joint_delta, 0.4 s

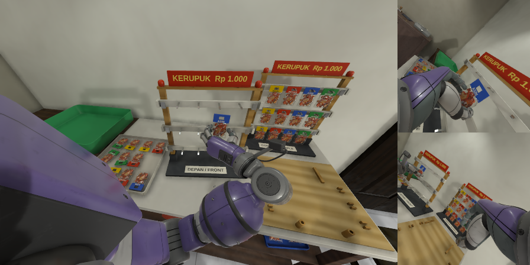R joints 94 54 -41 77 111 -67 -46, 615 -242 1042, 23 36 -91, 48 77 42, 30, tips 15 24 124, 21 69 125, 3 69 125, -12 70 121. L joints 45 -1 -29 118 91 107 -48, 475 242 1007, 80 58 -14, 58 -81 -4, 46, tips 15 -16 124, 24 -78 125, 6 -78 125, -10 -41 60. Torso joints 382. Base. Head 42 38. Camera 165 57 1274, 59 53 -62, 67 -74 0

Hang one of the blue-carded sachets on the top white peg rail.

R501500500499500499500500t500499500i500501500m500500500r499500501 L550497524466503520511485t500496500i500502500m500503499r500500500 B500500500
